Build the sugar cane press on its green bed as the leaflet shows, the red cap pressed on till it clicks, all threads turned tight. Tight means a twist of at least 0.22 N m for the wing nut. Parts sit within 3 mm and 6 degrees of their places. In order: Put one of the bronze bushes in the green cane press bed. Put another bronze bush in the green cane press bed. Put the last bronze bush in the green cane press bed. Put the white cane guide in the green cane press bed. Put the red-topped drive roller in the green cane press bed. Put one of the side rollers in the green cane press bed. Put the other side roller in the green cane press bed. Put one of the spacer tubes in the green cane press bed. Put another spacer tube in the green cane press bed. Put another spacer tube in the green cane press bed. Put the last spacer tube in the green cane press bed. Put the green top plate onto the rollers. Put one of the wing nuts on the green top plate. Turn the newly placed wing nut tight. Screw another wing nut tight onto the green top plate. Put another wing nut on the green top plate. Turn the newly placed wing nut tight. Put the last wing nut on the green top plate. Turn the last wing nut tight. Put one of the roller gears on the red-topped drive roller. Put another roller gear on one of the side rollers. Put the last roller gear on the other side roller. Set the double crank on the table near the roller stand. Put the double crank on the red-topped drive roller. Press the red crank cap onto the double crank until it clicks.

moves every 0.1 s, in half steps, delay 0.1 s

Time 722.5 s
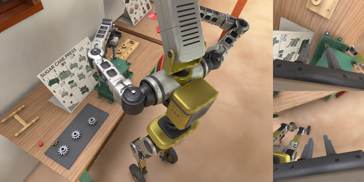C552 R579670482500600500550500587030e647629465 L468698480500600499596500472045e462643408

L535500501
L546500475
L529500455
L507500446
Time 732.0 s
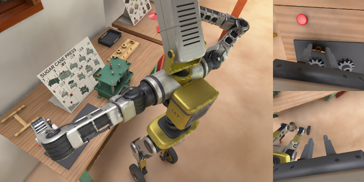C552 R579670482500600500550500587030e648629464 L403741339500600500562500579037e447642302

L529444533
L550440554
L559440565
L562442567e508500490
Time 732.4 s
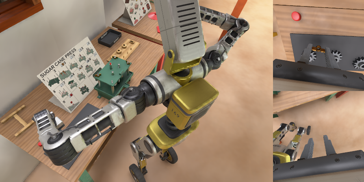C552 R579670482500600500550500587030e648629464 L409730346500600500562500579037e450640298

L566444568e501506498
L566446570500502500500e493506508
L567448572
L567450572
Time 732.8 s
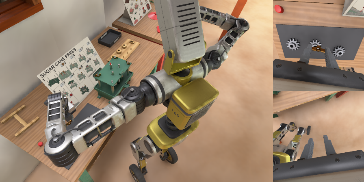C552 R579670482500600501550499587030e647629464 L424717361499600500562501578037e451640298

L567452572501502498500
L569454573
L570456575
L570458575
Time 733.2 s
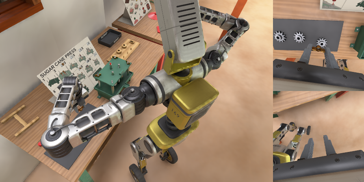C552 R579670482500600500550500587030e647629464 L439706377499600500563500578037e444642306

L570460575501502498500
L570460575
L570460575e466494605
L570462575
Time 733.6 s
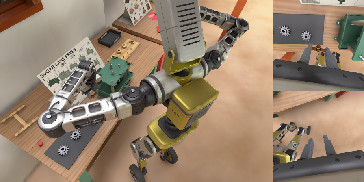C552 R579670482500600501550499587030e647629464 L454697394500600500564500577037e436644324

L568470575500502500500
L568478570
L558490561
L545500548
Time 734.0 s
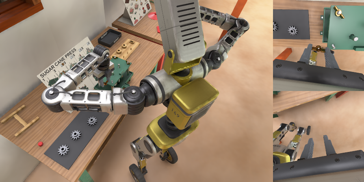C552 R579670482500600501550499587030e648629464 L470690410500600500564501577037e432642349

L529512533
L516518516
L504512506
hold
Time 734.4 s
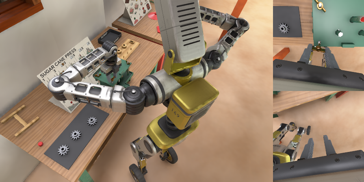C552 R579670482500600500550500587030e648629464 L477692418500600500564500577037e433643361

hold
hold
L499500502
L497504503
L494506504
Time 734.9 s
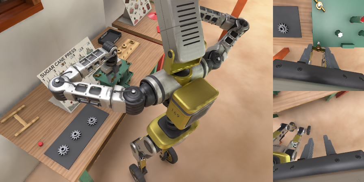C552 R579670482500600500550500587030e648629464 L477692418500600500564500577037e433643361

L494508504499500497500
L497508503e499496497
L497508501500500500500
L500508500
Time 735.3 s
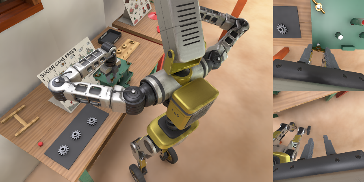C552 R579670482500600500550500587030e648629464 L476694419501600499564500576037e433643361

L501510498
L500510500
L500510500
L500510500
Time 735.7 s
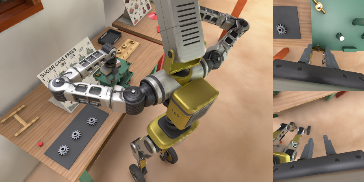C552 R579670482500600500550500587030e648629464 L476696419501600500564500576037e433644361

L500510500
L500510500
hold
L500500500
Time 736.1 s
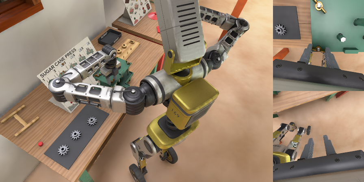C552 R579670482500600501550500587030e648629464 L476698419500600500564500576037e433645361

hold
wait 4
L500500500500508500500
L500500500500546500500
L500500500500586500500
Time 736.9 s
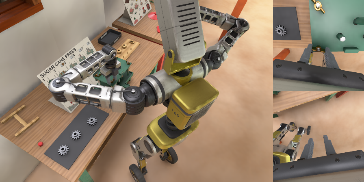C552 R579670482500600500550500587030e648629464 L476698419500600500570500572037e433645361

L500500500500604500500
L500500500500600500510
L500500500500562500509
L500500500500522500500
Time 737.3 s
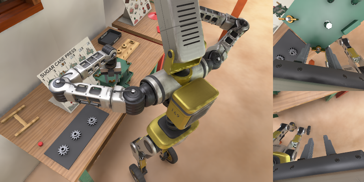C552 R579670482500600500550500587030e648629464 L476698419500600499600500509047e433645361

hold
L503500503
L517494520
L531490535
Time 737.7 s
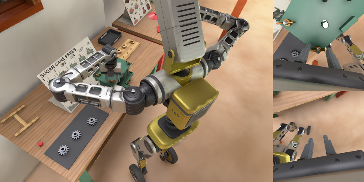C552 R579670482500600500550500587030e648629464 L476698419500600499600500504046e433645361

L540492532e513490551
L554492515
L556492483
L539494458
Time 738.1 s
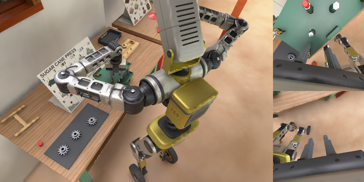C552 R579671483500600500550500587030e647629465 L484697426500600500600500504046e435644371

L512498451
L497502453
L484502459
L471500474
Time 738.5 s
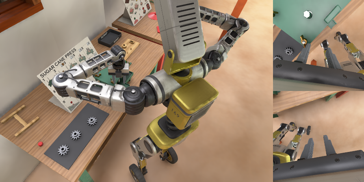C552 R579670482500600500550500587030e648629464 L486697416500600500600500504045e434644367

L463502496
L463502517
L474502536
L489500547
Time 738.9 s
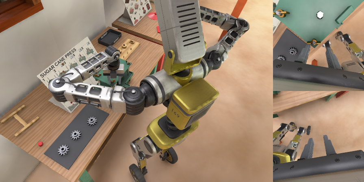C552 R579670482500600500550500587030e648629464 L479697416501600499600499504045e433645361

L507500549
L526500538
L535500516
L538500493
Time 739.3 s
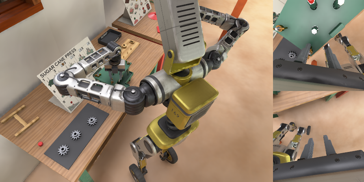C552 R579670482500600500550500587030e647629464 L482697424500600499600500505046e435645369

L534500473
L520500458
L501500452
L485502455
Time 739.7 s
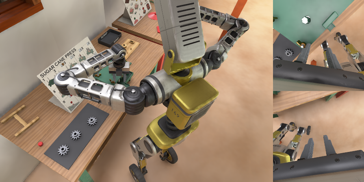C552 R579670482500600500550500587030e648629464 L487697418500600500600500504046e435645370

L469502473
L462500494e491490463
L463500515
L472500535
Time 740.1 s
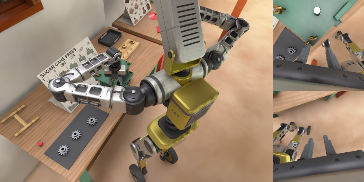C552 R579670482500600500550500587030e648629464 L481697414501600500600499504045e433645361

L489500547
L505500550
L524500537
L534500517
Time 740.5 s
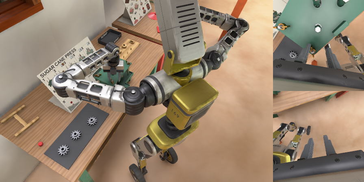C552 R579670482500600500550500587030e647629464 L480697423500600499600500505046e434645366

L538500493
L534500473
L520500458
L503500453
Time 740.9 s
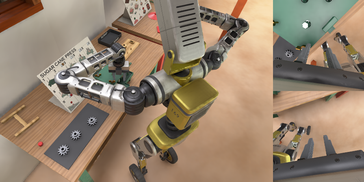C552 R579670482500600500550500587030e647629465 L487697421500600500600500504046e436645371

L485502457
L470502469
L465502493
L462502513
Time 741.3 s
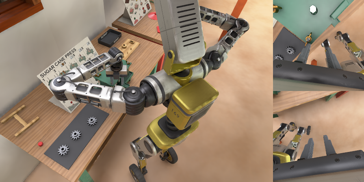C552 R579670482500600500550500587030e647629464 L483697414500600500600500504045e433645362

L470500532
L485500546
L505500550
L522500541
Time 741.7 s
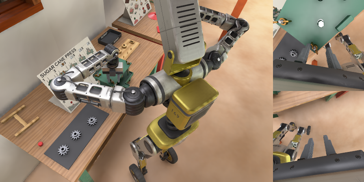C552 R579670482500600501550499587030e647629465 L479697421500600499600500505046e434645363

L534500519
L539500498
L535500476
L524500459
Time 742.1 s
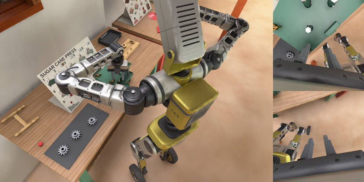C552 R579670482500600500550500587030e647629465 L485697423500600499600500505046e436646371

L503500453e492494468
L490500453e486492453
L488500460
L487502470
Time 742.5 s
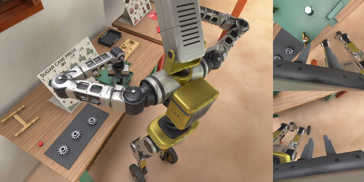C552 R579670482500600500550500587030e648629464 L486697414500600500600500505045e434645365

L468502488
L449500509
L455500534
L474500548
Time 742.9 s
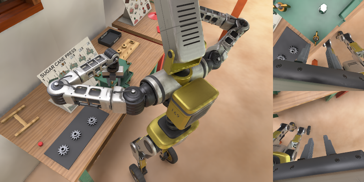C552 R579670482500600500550500587030e648629464 L478698413500600499600500505046e433645357

L489500534
hold
hold
hold
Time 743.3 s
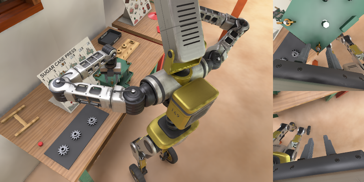C552 R579670482500600500550500587030e648629464 L476698419500600499600500505046e433645361

L502500501500544500464
L500498500500590500500
L500500500500606500500
L500500500500608500500e501494503
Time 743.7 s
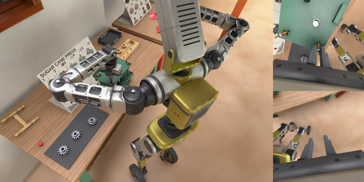C552 R579670482500600500550500587030e648629464 L476698419500600499593500462010e433645361

L500500500500608500500
L500500500500602500500
L500500500500570500500
L500500500500536500500
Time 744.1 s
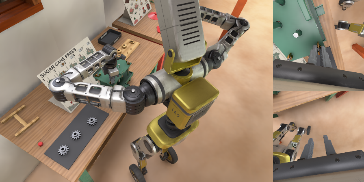C552 R579670482500600501550500587030e648629464 L476698419499600499540500409010e433645361

L500500500500522500500
L500500500500518500500
L500500500500518500500
L500500500500522500500
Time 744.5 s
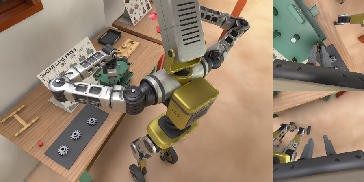C552 R579670482500600500550500587030e648629464 L476698419499600499525500403011e433645361

L500500500500534500500
L500500500500546500500
L500500500500484500500
hold
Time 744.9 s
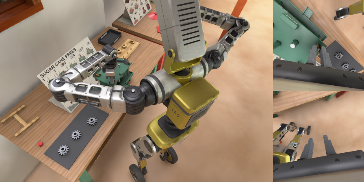C552 R579670482500600500550500587030e648629464 L476698419499600500504500400012e433645361

hold
hold
hold
L500500500500512500500
L500500500500524500500
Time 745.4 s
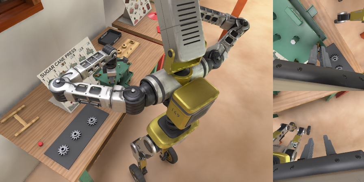C552 R579670482500600500550500587030e648629464 L476698419499600500517500401010e433645361

L500500500500528500500
L500500500500526500500
L500500500500516500500
hold
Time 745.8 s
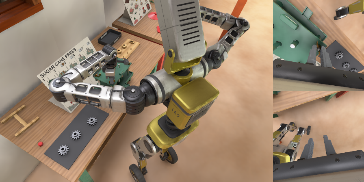C552 R579670482500600500550500587030e648629464 L476698419499600500499500400013e433645361

hold
L500500500500504500508
hold
hold
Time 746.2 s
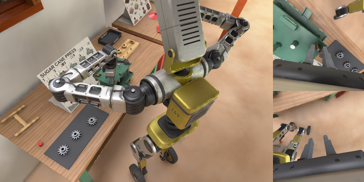C552 R579670482500600500550500587030e648629464 L476698419499600500497500400021e433645361

L500500500500500500500
L500498500
L496484494
L488468486500500500521
L473464462500502500500
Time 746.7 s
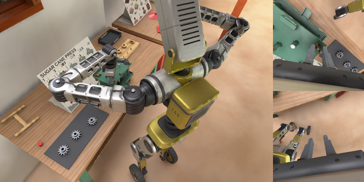C552 R579670482500600500550500587030e648629464 L475696418499600500497500400021e433645360

L455470439500504500500
L446490428500504500500
L446512426
L455542433500502500500
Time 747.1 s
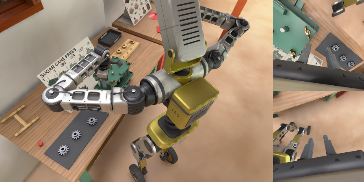C552 R579670482500600500550500587030e648629464 L466690407499600500495500400042e432642344

L462566441498504499500
L465576446
L464578448500502500500
L467578447
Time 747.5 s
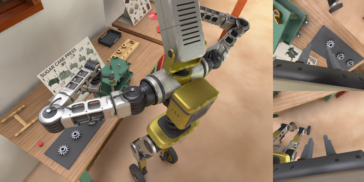C552 R579670482500600500550500587030e648629464 L457703393500600500493500400042e435645325

L469578446500502500500
L472574449500502500500
L475566454500502500500
L478558463
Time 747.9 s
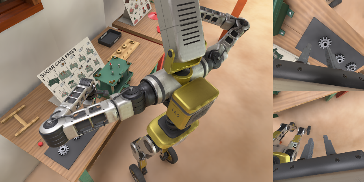C552 R579670482500600500550500587030e648629464 L450720381500600500491500400042e440645313

L485548474
L492536487
L496526494
hold
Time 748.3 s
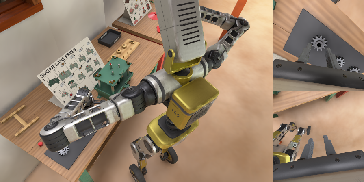C552 R579670482500600500550500587030e648629464 L447731375500600500491500400042e442645311

L500504500500502500500
hold
hold
L503512499500498500500
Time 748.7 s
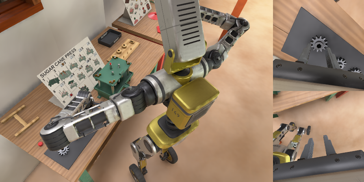C552 R579670482500600500550500587030e648629464 L447733375500600500490500401042e441645311

L503524499500496500500
L501526498
L503520499502498501500
L502510501
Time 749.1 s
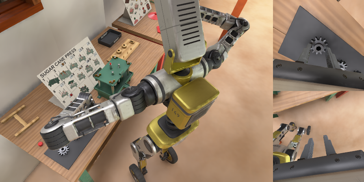C552 R579670482500600500550500587030e648629464 L447737375500600500492500400042e441646313

hold
hold
L500500500500500500460
L500500500500500500460
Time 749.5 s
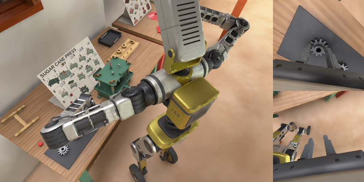C552 R579670482500600500550500587030e648629464 L447738375500600501492501400042e441647313

L500500500500500500460
hold
L500490500
L501470504
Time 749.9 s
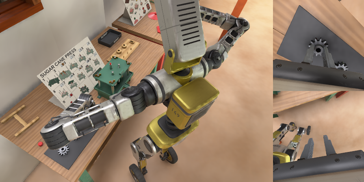C552 R579670482500600500550500587030e648629464 L447738375500600501492501400025e441647313

L506446519500496500500
L512428540500490500500
L517422552498486499500
L520420561500486500500e479500539
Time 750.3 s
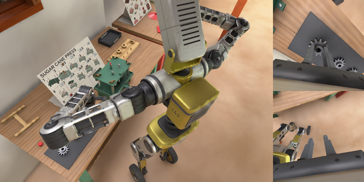C552 R579670482500600500550500587030e648629464 L449726381500600500497500400025e441645313

L521418564500484500500e476496547
L519416563500484500500e477494558
L520418561500484500500
L519418563500484500500
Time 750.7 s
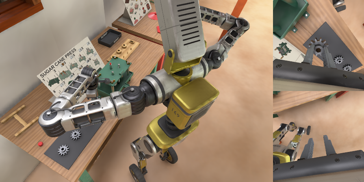C552 R579670482500600500550500587030e648629464 L454708394500600500509500400025e436645323

L523420566500484500500
L523426571500482500500
L525434578500480500500
L527444585502480501500
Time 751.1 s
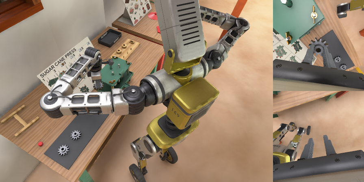C552 R579670482500600501550499587030e648629464 L459691409500600500523500403025e432643340

L530452590502478501500
L531458592500478500500
L529466592500478500500e522474595
L528476589502478501500
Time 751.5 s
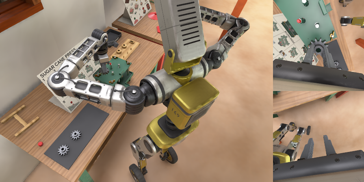C552 R579670482500600501550499587030e648629464 L465681429500600499539499408025e433639363

L526490580502480501500
L523502566502482501500
L514510547503488499500
L508516526501494498500
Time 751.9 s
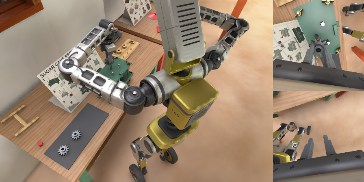C552 R579670482500600500550500587030e647629465 L471679446500600500552500415025e440635380

L503514511
hold
L500500500502500501500
hold
